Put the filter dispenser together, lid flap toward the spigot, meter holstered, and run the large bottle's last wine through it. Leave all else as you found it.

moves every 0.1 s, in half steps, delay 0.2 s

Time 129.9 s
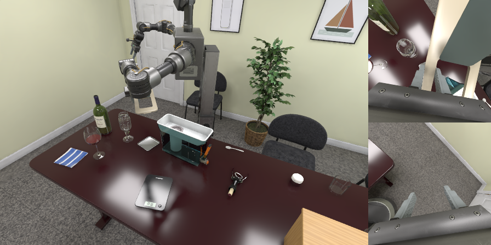C535 R373634724455589508456471585070e459569742 L424652529497593536597495522026e450586449

hold
hold
L500498497
B500500502
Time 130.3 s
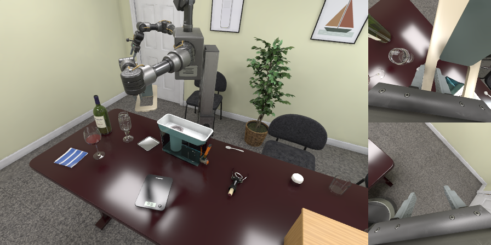C535 R373634724455589508456471585070e459569742 L425652535501593536599494511026e445585453

B500500509
B500500520
R500500497 B500500532
R499498494 L502500494 B500500542
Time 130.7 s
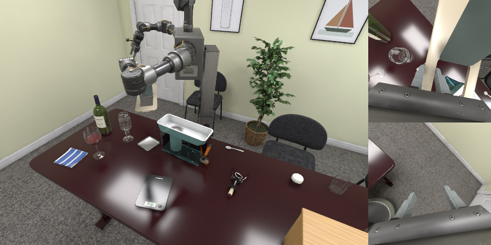C535 R372634723455589507456471585070e458569741 L426652534501593537599494512026e446585452

R499496492 B500500552
R499498494 B500500560
B500500567
R500500500 L502498501 B500500573
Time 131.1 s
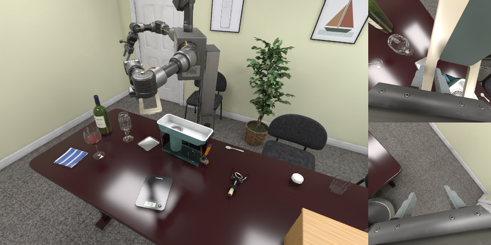C535 R356634701455589501445471578070e436569730 L434652522496593536597494525026e469585442

B501500579
L503498500 B501500583
R500498497 B501500586
B501500586
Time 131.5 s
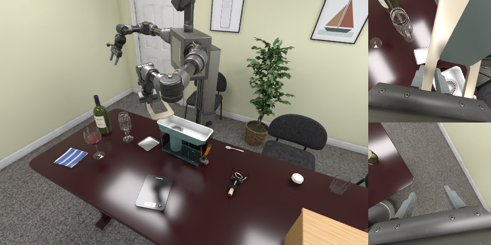C535 R339634670455589493431471567070e415569714 L449652508490593535591494542026e493585436

B501500586
B501500583
B501500578
B501500574
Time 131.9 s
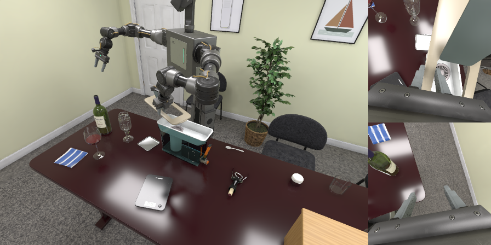C535 R325634623458589482417471548070e388569685 L471652493481593532578494563026e532585434

R500500503 B501500568
B501500560
R500500503 B501500551
B501499541
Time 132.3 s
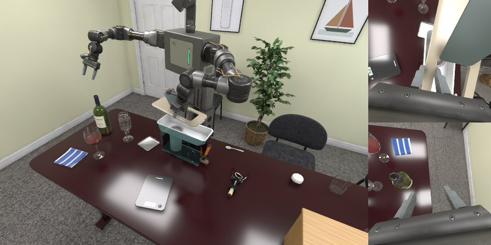C535 R323634577463589473408471528070e369569649 L496652484474593526561494579026e571585442

R499500504 B500499531
R499500504 L498498503 B500499520
R499500504 B501499509
R498500506 L496498502
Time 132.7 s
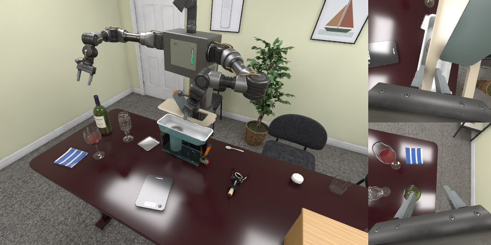C535 R326634557466589470406471518070e365569636 L507652482472593524552494585026e584585447

hold
hold
hold
hold
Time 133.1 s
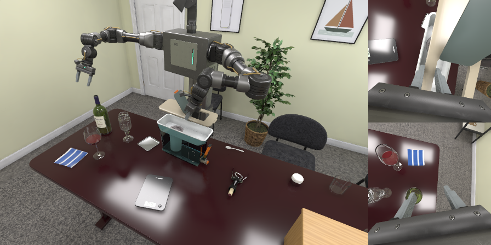C535 R326634555467589469406471517070e364569634 L508652482472593523551494586026e585585448

L499526502 B500500500
L495554503
L493568502503502500500
L494556501
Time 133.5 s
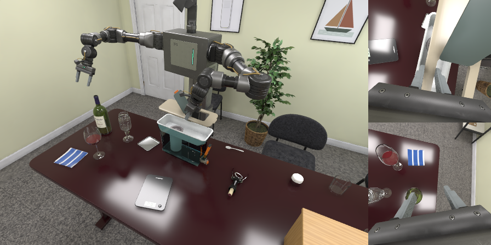C535 R326634554467589469406471517070e364569634 L508655482472593523551494586026e585588448

L497534500
hold
hold
hold
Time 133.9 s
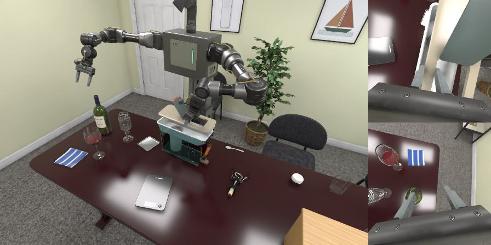C535 R326634554467589469406471516070e364569634 L507665482472593524552493585026e584593449

hold
L493510492502500501500
L487524484
L485532480
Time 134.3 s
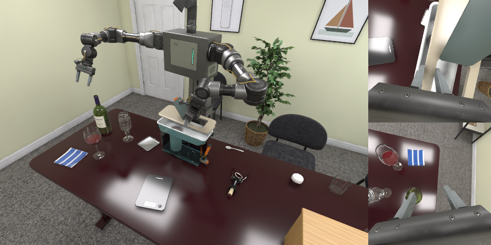C535 R326634555467589469406471517070e364569634 L507665482472593524552494585026e584593449

L486530479
L491524485
L497520495
L500516500
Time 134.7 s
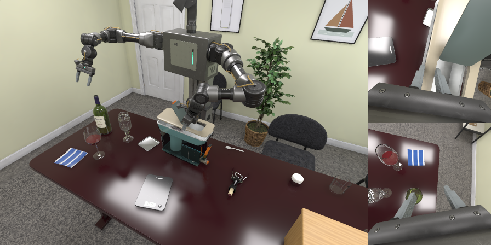C535 R326634554467589469406471517070e364569634 L504670479472593525552493585026e582596449

L502514501
L501508498
L502502494
L502498491
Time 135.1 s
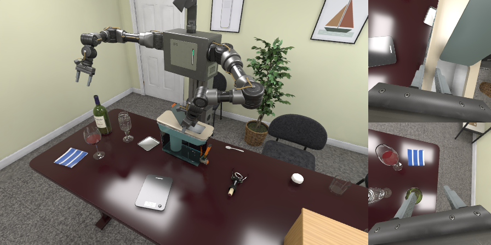C535 R326634554467589469406471517070e364569634 L504674478471593524552494585026e582598449

L502500491499500502500
L504506495493500502500
L504510498488502503500
L502510501
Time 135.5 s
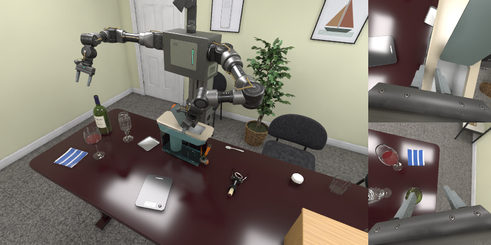C535 R326634555467589469406471517070e364569634 L504674477471593524552494585026e583598449

L498506503496500502500
L500506503
L502504501
L502502501500500500500
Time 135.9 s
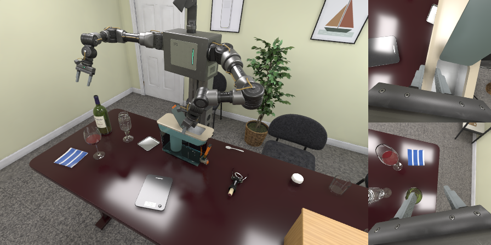C535 R326634555467589469406471517070e364569634 L504675477470594519552499585026e582599450

hold
hold
L501500498
hold
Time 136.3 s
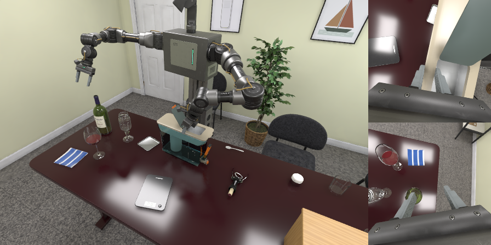C535 R326634555467589469406471517070e364569634 L504675477470594519552500585026e583599450

hold
hold
L500500500500500500520
hold
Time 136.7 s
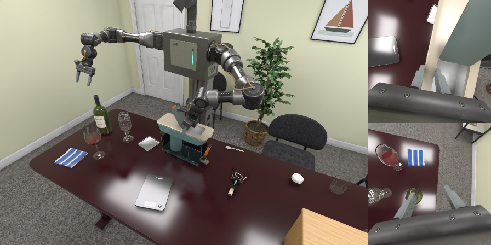C535 R326634554467589469406471517070e364569634 L504675477470594519552500585026e583599450

hold
hold
L500498500
L503478500
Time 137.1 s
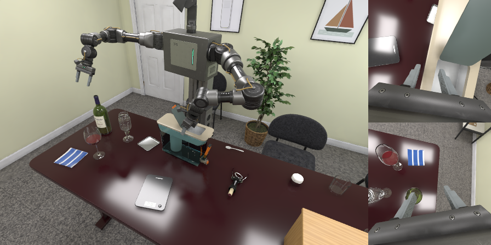C535 R326634554467589469406471517070e364569634 L504676477470594519552500585046e583599450

L507450498498500499500
L511430496
L514428496
L510450497
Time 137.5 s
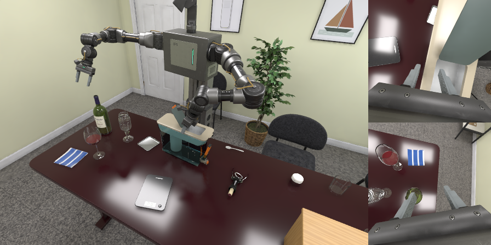C535 R326634554467589469406471517070e364569634 L505670477470594518552500585046e583594449

L504476498
hold
hold
L500500500
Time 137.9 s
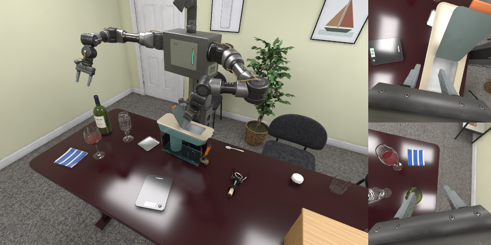C535 R326634555467589469406471517070e364569634 L506661476470594518552500585046e585591448

R509510505496504499500 L507494485497498500500
R535536517483510499500 L522482446492488501500
R558560530472518500500 L537470409488478503500
R570570538466522501500 L546462391485472503500
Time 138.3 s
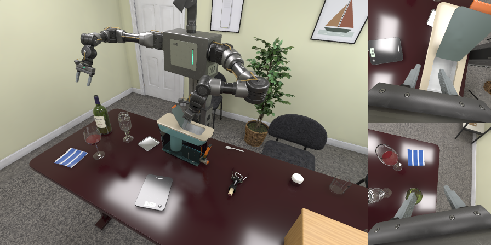C535 R326634554467589469406471517070e365569635 L506661475471594518552500586046e585590448

R571570536463522501517 L546462391483474502500
R569572532463522501500 L545462388483474502500
R563574530463522504540 L543464388483474502500
R556570526466520504500 L541466394484474500500
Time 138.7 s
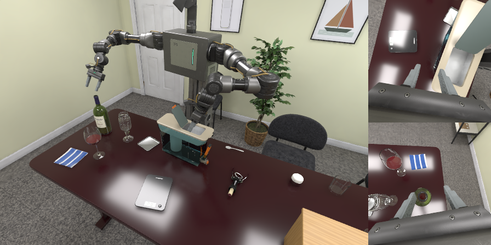C535 R338647560461581456409475535070e369577651 L514655457467594504538509592046e597585451

R551568525468518505500 L540468399483476499500e524478511
R544564525469518506500 L539470406486476499500e518478509
R538564523471518510500e502554491 L538470410486478499500
R531568519471518510500e500582477 L538470410486478499500
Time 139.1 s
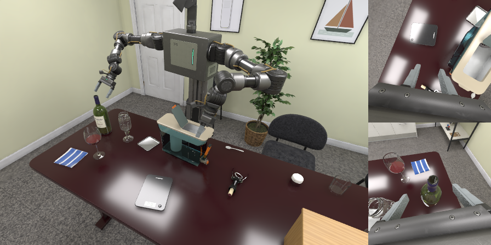C535 R349660565453569445416483551110e374582661 L522648436467594488521519596046e604581454

R526576518473520512500e504612463 L539468406484478498500
R519578518472522513500 L539468406485478496500
R518588516469522516500 L539470409485478496500
R514592511469522519500e548656446 L538470413487478497500
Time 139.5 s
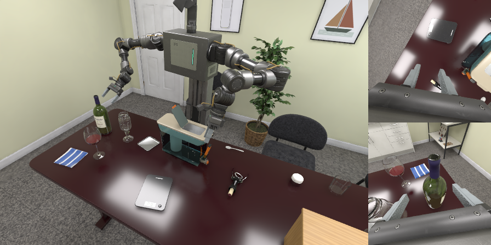C535 R356673569442555440424489564110e374595657 L530642418471592475507528596046e607578455

R511590509471522520500e568654459 L536472419488480496500
R509588507472522519500e585644473 L532476431490482497500
R507584508475520519500e594632478 L518486458
R505572507479518517500e592608481 L507494485
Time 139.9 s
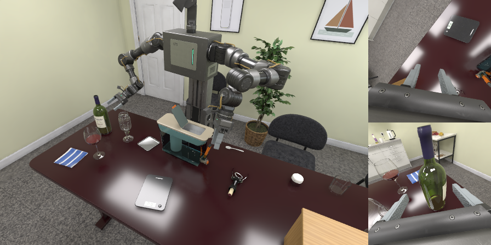C535 R359692571427534441436496577110e386630647 L538635399478590463493537593046e605576454

R503544505 L500498500498500499500
R502518504
hold
R500502500500502500500
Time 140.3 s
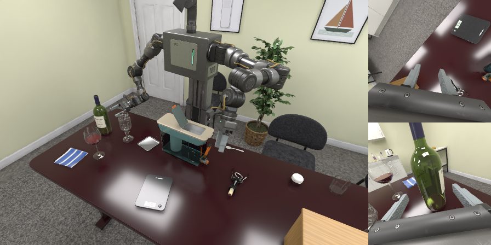C535 R360704572420521444443500582110e397643644 L540634395480589460491539592046e605576454

hold
hold
R485504490e503502500
R463508476e507506498 L500500500
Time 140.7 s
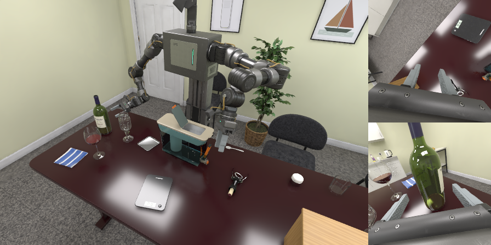C535 R360704572419521445444500583110e398644644 L540634396480589460491539592046e605576454

R448512466e508508493
R445514464
R448514466
R452512467
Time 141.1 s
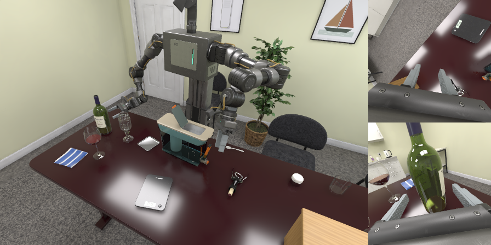C535 R353706568419521445444500583110e399645642 L540634396480589460491539592046e605576454

R460512470
R460508473
R463508476
R465508477
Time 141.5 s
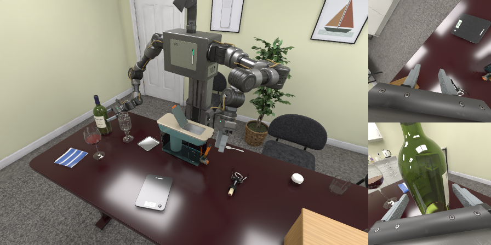C535 R344708562419521445444500583110e398646638 L540634396480589460491539592046e605576454

R474508482
hold
hold
R502498501500500500460
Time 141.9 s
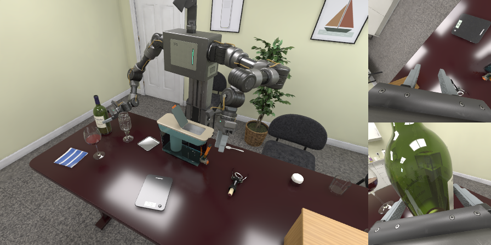C535 R337710557419521445444500583110e398647633 L540634395480589460491539592046e605576454

R502500501500500500460
R500500500500500500460
hold
R500500500500500500490
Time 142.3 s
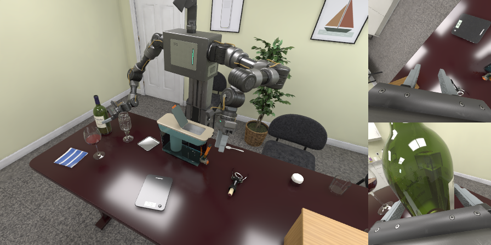C535 R337710558419521445444500583102e398647633 L540634396480589460491539592046e605576454

R499500502500500500490
R499500502500500500490
hold
hold
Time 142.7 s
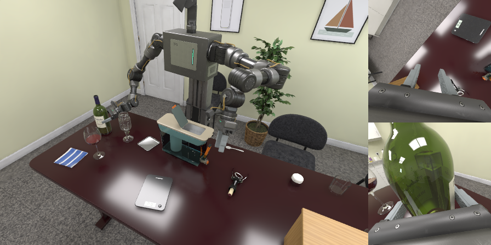C535 R337710557419521445444500583099e398647633 L540634396480589460491539592046e605576454

R499482502
R500462500
R501442496500496503500
R507430488499490504500e463458524
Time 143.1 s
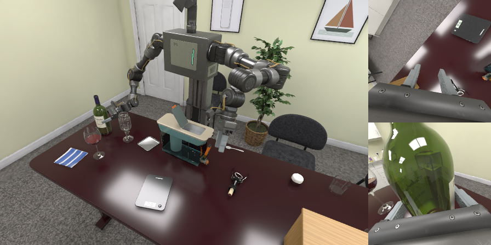C535 R338710557419521445444500583099e398647634 L540634395480589460491539592046e605576454

R516422480501480506500
R522416469502472504500
R525414461503464505500
R528412456504460508500
